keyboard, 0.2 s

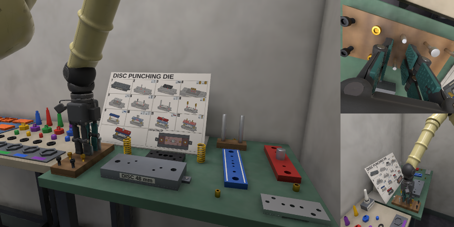R -263 265 622, -1 100 0, 29 0 96, 26. Base. Camera 1114, 0 24 97, 100 0 0

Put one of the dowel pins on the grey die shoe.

> x24
